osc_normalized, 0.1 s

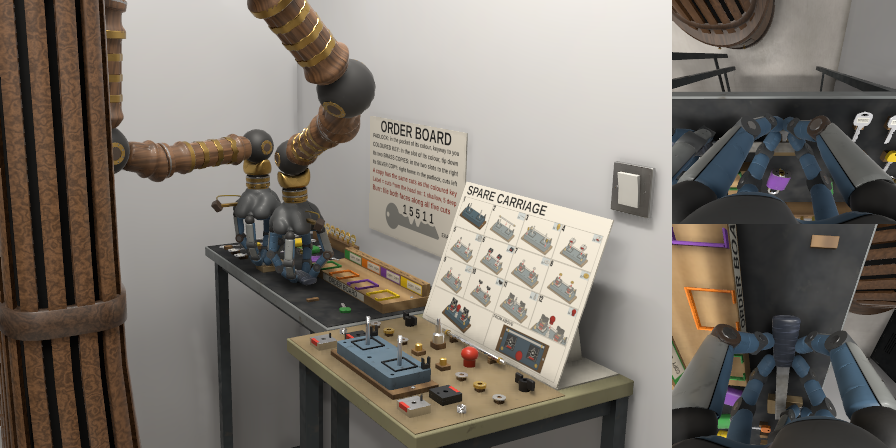R 485 212 26, 6 1 -100, -74 67 -4, 36, tips 0 -31 176, 27 7 176, 4 25 176, -24 -7 175. L 443 355 35, 1 0 -100, -70 71 -1, 10, tips 0 10 179, 12 -1 179, 0 -20 179, -21 1 179. Base. Camera -355 -1538 598, 46 86 -23, 88 -47 0

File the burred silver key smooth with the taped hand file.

[0.003, 0.072, -0.005, 0.000, 0.000, 0.000, 0.78, 0.000, 0.000, 0.000, 0.000, 0.000, 0.000, 0.000, 0.000, 0.000, 0.000, 0.000, 0.000, -0.001, 0.003, -0.001, 0.000, 0.000, 0.000, 1.00, 0.000, 0.000, 0.000, 0.000, 0.000, 0.000, 0.000, 0.000, 0.000, 0.000, 0.000, 0.000, 0.000, -0.002, 0.000]
